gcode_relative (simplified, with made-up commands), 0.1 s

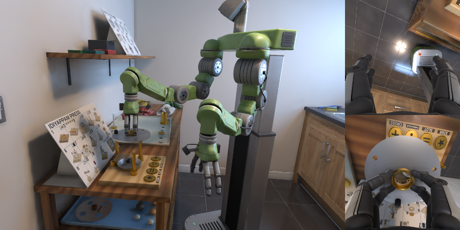R 586 55 1034, 0 0 -100, 17 99 0, 34, tips 20 -24 146, 18 25 146, -18 25 146, -18 -25 146. L 357 392 953, 0 0 -100, 0 -100 0, 126, tips 18 74 147, 18 -74 147, -18 -74 147, -18 74 147. Base. Camera 672 1018 1378, -27 -93 -26, -96 27 4

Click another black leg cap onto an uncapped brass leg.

T1 G91 G1 X-5.5 Y-14.8 Z0.5 A0.0 B0.0 C0.0 S19.0
